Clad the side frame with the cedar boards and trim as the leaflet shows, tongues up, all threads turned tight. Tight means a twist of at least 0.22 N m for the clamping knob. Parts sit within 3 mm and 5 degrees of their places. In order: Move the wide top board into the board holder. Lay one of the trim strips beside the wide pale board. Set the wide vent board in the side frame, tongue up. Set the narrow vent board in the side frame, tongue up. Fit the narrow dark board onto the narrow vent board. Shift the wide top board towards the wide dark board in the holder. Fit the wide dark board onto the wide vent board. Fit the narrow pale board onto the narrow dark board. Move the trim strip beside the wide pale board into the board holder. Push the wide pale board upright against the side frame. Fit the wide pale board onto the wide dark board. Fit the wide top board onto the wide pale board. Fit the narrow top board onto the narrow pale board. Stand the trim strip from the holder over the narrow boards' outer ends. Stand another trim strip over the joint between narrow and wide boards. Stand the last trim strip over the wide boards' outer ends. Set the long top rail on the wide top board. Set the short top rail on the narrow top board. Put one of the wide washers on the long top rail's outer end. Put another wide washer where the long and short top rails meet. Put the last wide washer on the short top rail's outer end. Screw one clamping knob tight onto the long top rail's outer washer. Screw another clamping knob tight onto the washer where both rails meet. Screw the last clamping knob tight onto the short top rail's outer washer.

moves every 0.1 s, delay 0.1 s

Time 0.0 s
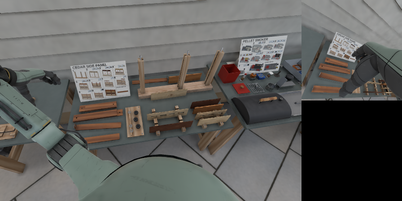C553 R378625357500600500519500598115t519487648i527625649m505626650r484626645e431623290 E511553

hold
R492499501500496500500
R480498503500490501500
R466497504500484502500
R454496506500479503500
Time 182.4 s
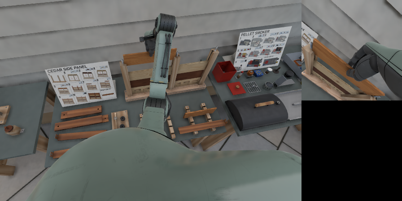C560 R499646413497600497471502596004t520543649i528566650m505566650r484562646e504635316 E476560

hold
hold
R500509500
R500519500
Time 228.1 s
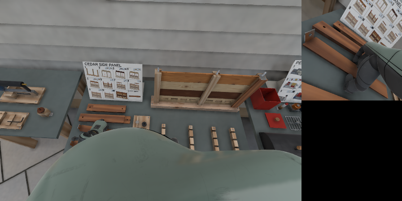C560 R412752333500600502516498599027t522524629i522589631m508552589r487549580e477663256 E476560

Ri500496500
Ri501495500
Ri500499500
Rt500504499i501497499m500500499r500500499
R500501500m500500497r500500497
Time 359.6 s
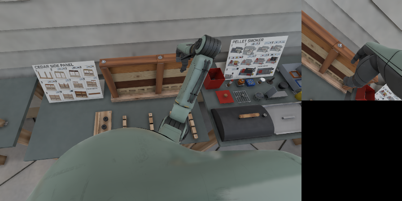C560 R534646386498600507480493598030t520522649i520590650m508552589r487548580e518648295 E476560

R457519472499497501500t500502500
R457523474499496501500
R457526476498496500500t500506499i500494499m500500498r500500498
R459528478498497500500t500501500i500499500m500500501r500500501
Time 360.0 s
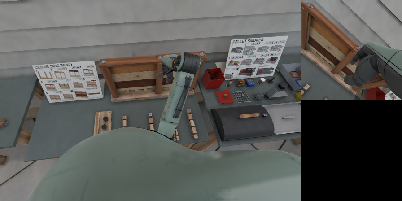C560 R516656375498600506475494597026t520524649i520587650m508552589r487548579e507657282 E476560

R460530480499497500500t500501500m500500501r500500501
R460531481499497500500r500500501
R460531481498497500500
R460531480
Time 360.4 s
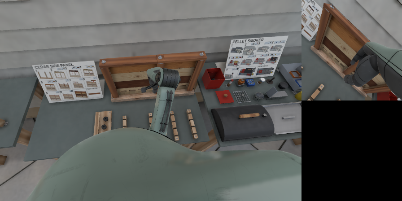C560 R500668367499600504472495596025t520525649i520587650m508552590r487548580e500661271 E476560

R460530479499498500500
R459529479499497500500
R459528479499497500500
R460529479500497500500
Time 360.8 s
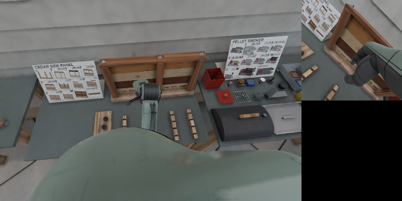C560 R480682357500600502468498595025t520525649i520587650m508552590r487548580e494665252 E476560

R460529479500497501500
R459529479499497501500
R459530480499497500500
R460531481499497500500
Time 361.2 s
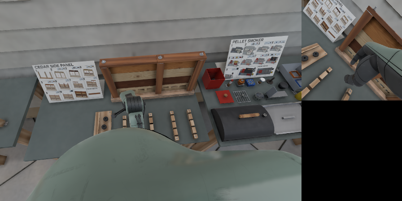C560 R464694349500600501464499593025t520525649i520587650m508552590r487548580e494665243 E476560

R460530481499497500500
R460530480499498500500
R460530478499498501500
R460529477500497501500
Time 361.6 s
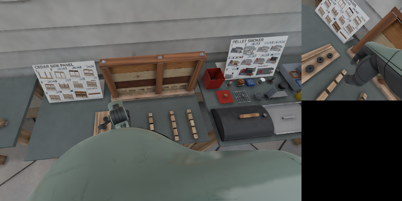C560 R446707340501600500461501592025t520525649i520587650m508552590r487548580e497665238 E476560

R461528477500497501500
R462529476500497501500
R464532477500497501500
R470538480500498501500
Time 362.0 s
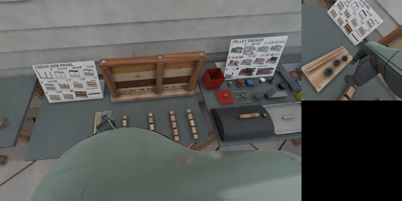C560 R429720330501600500457501590025t520525649i520587650m508552590r487548580e499664237 E476560

R478539485500499501500
R488533492500499501500
R496523498
R499511500
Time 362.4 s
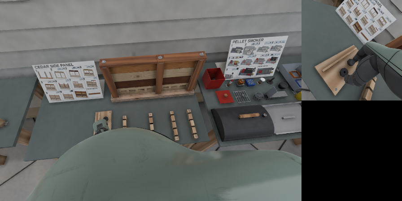C560 R421736324501600500455500589025t520525649i520587650m508552590r487548580e499665239 E476560

R500503500
hold
hold
R501509500
R501518500500501500500
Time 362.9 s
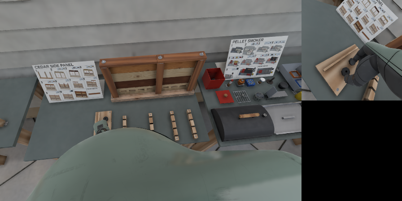C560 R421737324500600500455500589025t520525649i520587650m508552590r487548580e499665240 E476560

R500520500
R500516500
R500509500
hold
